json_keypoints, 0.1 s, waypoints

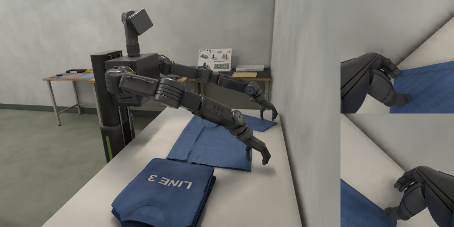R 657 -165 37, 0 0 -100, 100 1 0, 44, tips 12 11 105, 17 67 105, 3 68 105, -11 68 102, -23 69 92. L 711 314 36, 0 0 -100, -100 -1 0, 44, tips 13 -11 105, 18 -68 105, 3 -68 105, -11 -68 102, -23 -69 92. Base. Camera 646 -1082 583, -34 88 -34, 94 34 -8
{"right": {"points": [656.9, -165.7, 157.0, 624.8, -165.6, 37.0, 688.8, -165.1, 37.0], "thumb": [12.5, 10.9, 104.5], "index": [17.3, 67.3, 104.9], "middle": [3.4, 67.6, 105.1], "ring": [-10.7, 68.2, 101.8], "little": [-22.9, 69.2, 92.1]}, "left": {"points": [711.3, 314.4, 155.9, 679.3, 313.7, 35.9, 743.2, 314.2, 35.8], "thumb": [12.6, -11.2, 104.6], "index": [17.6, -67.6, 105.4], "middle": [2.8, -67.7, 105.2], "ring": [-10.5, -67.9, 102.1], "little": [-23.1, -69.3, 91.9]}, "base": [0.0, 0.0, 0.000]}

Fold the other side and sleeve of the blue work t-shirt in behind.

{"right": {"points": [632.6, -173.6, 155.5, 600.8, -173.7, 35.6, 663.9, -173.7, 35.4], "thumb": [12.6, 11.0, 104.5], "index": [17.3, 66.5, 104.9], "middle": [3.5, 66.7, 105.1], "ring": [-10.7, 68.3, 101.8], "little": [-22.8, 69.4, 92.1]}, "left": {"points": [718.0, 317.2, 150.8, 685.8, 317.1, 30.8, 750.0, 317.1, 30.8], "thumb": [12.6, -11.0, 104.6], "index": [17.5, -67.8, 105.4], "middle": [2.9, -67.8, 105.1], "ring": [-10.5, -68.1, 102.1], "little": [-23.1, -69.5, 91.8]}, "base": [0.3, -0.2, 0.000]}
